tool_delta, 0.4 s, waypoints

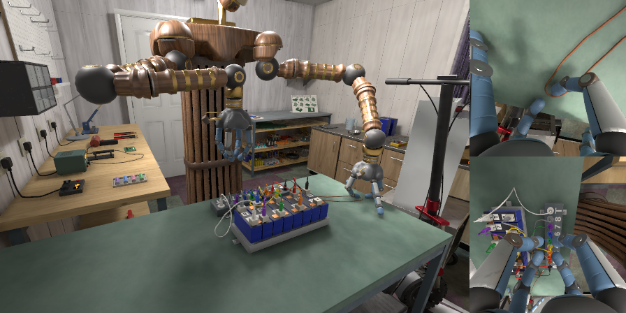R -1 281 825, 0 100 0, 32 0 95, 30, tips 0 -25 179, 25 0 179, 0 25 179, -25 0 179. L 594 523 935, 0 100 0, -100 0 1, 25, tips 0 22 163, 143 0 160, 0 -22 163, -143 0 160. Base. Camera 529, 0 33 94, 100 -1 0

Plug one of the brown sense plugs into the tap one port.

R500500500500500500499t500500500i500500500m500501500r500500500 L500500507500500500499t500498500i504500496m500502500r496500496 B500500500
